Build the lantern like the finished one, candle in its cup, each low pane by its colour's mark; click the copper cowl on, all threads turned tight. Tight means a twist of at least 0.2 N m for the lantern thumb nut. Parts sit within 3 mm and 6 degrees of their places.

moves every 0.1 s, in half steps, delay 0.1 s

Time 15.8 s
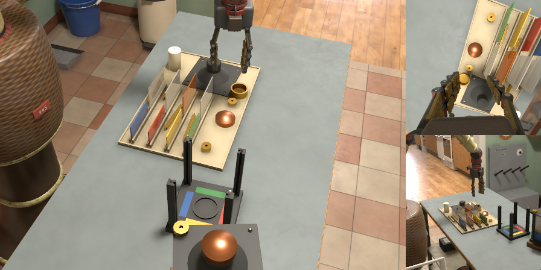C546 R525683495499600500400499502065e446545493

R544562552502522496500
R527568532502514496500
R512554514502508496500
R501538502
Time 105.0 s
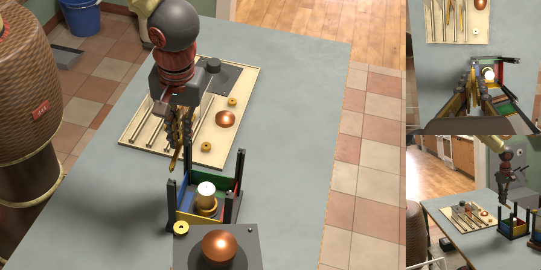C546 R493665408502600509597501474008e421532449

R494514502
R496518501
R497518500
R499512498497500500500
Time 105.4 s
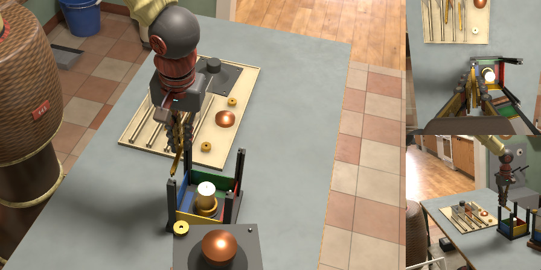C546 R493669408502600509597500474008e423534448

R499506498493500501500
R497510503488502502500
R498514504487502503500
R498510504491500502500
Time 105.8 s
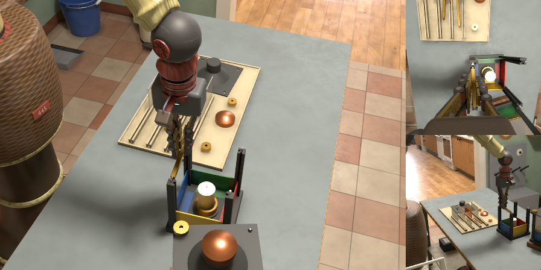C546 R493673408501600503596500474008e424534450

hold
hold
hold
R497510500
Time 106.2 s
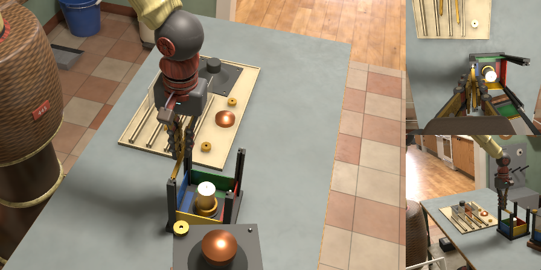C546 R493674409500600501597500474008e424535450

R497526500
R497546500
R497558500
R497562500
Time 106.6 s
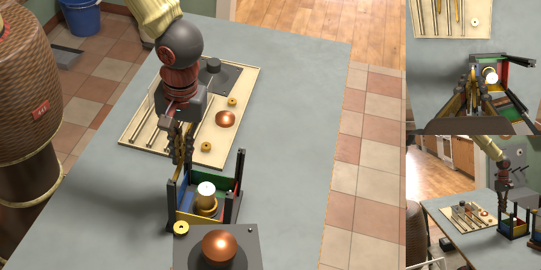C546 R493681409500600501597500474008e428540448

R497554500
R497540500
R496528501
R498518501
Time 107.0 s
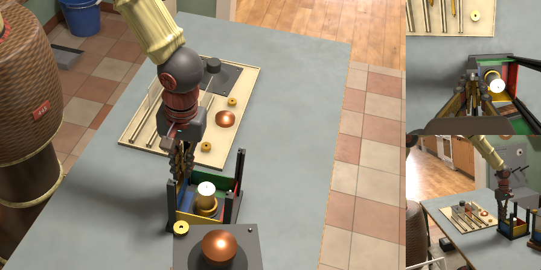C546 R493693409500600501597500474008e432546446

R498514501500500500511
hold
R497500500
hold
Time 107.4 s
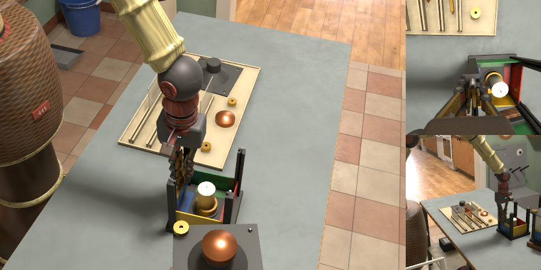C546 R493696409500600501597500474008e433547445

hold
hold
hold
hold
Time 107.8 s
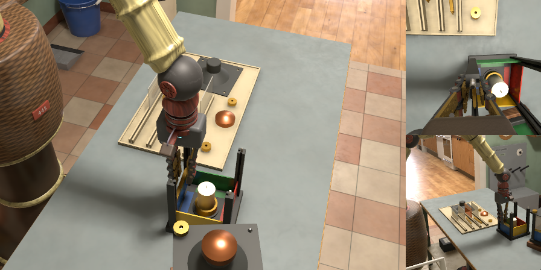C546 R493696409500600501597500474019e433547445

R497478500
R497458500
R497434500
R496420501
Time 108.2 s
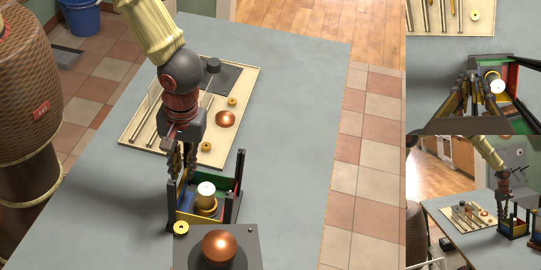C546 R493690409500600501597500474019e431545446

R498404501
R497396505
R495396515
R491402529
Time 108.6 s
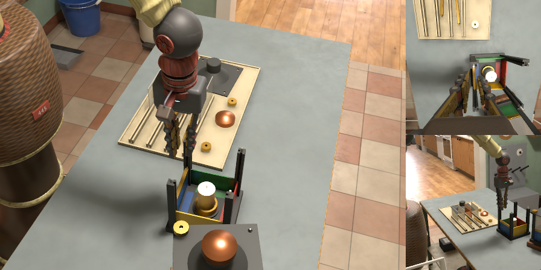C546 R493670410500600500597500474019e424534451

R486422551
R483444570500502500500
R477474588
R475496597501504502500
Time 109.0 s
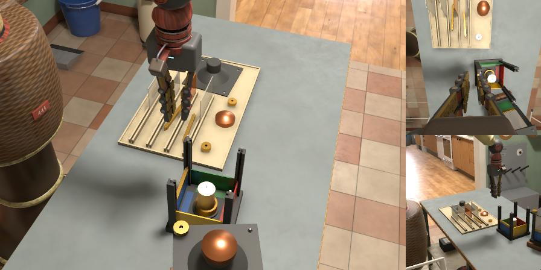C546 R489655424501600500596499473019e414522463

R475516600
R477524599503502500500
R475528597502502499500
R475528597502504499500
